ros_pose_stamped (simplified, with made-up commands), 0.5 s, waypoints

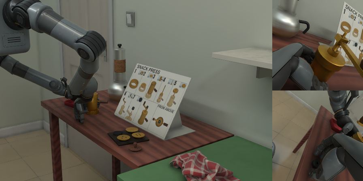R 354 -151 17, 0 0 -100, 39 92 0, 36, tips 17 20 123, 26 73 124, 6 73 124, -13 40 67. L 485 -83 42, -14 -87 -47, -99 15 0, 55, tips 17 -9 123, 27 -80 125, 6 -82 125, -13 -40 67. Base. Camera -669 -1480 616, 71 66 -27, 68 -73 0
right_pose: {position: {x: 0.3536, y: -0.1514, z: 0.0173}, orientation: {x: -0.197, y: -0.980, z: 0.001, w: 0.002}}
right_gripper: {position: 0.0362}
right_thumb: {thumb_x: 0.0172, thumb_y: 0.0202, thumb_z: 0.1232}
right_index: {index_x: 0.0259, index_y: 0.0732, index_z: 0.1244}
right_middle: {middle_x: 0.0056, middle_y: 0.0726, middle_z: 0.1241}
right_ring: {ring_x: -0.0131, ring_y: 0.0401, ring_z: 0.0671}
left_pose: {position: {x: 0.4849, y: -0.0826, z: 0.0425}, orientation: {x: 0.557, y: -0.651, z: 0.335, w: 0.391}}
left_gripper: {position: 0.0554}
left_thumb: {thumb_x: 0.0171, thumb_y: -0.0092, thumb_z: 0.1235}
left_index: {index_x: 0.0266, index_y: -0.0801, index_z: 0.1249}
left_middle: {middle_x: 0.0056, middle_y: -0.0821, middle_z: 0.1248}
left_ring: {ring_x: -0.0131, ring_y: -0.0403, ring_z: 0.0667}
base: {forward: 0.0000, left: 0.0000, turn_left: 0.000}

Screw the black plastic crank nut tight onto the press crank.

right_pose: {position: {x: 0.3534, y: -0.1514, z: 0.0174}, orientation: {x: -0.197, y: -0.980, z: 0.001, w: 0.002}}
right_gripper: {position: 0.0223}
right_thumb: {thumb_x: 0.0163, thumb_y: 0.0268, thumb_z: 0.1232}
right_index: {index_x: 0.0256, index_y: 0.0654, index_z: 0.1244}
right_middle: {middle_x: 0.0056, middle_y: 0.0646, middle_z: 0.1242}
right_ring: {ring_x: -0.0131, ring_y: 0.0401, ring_z: 0.0672}
left_pose: {position: {x: 0.4836, y: -0.0825, z: 0.0424}, orientation: {x: 0.557, y: -0.651, z: 0.335, w: 0.392}}
left_gripper: {position: 0.0346}
left_thumb: {thumb_x: 0.0208, thumb_y: -0.0561, thumb_z: 0.1103}
left_index: {index_x: 0.0245, index_y: -0.0555, index_z: 0.1197}
left_middle: {middle_x: 0.0056, middle_y: -0.0563, middle_z: 0.1173}
left_ring: {ring_x: -0.0132, ring_y: -0.0404, ring_z: 0.0619}
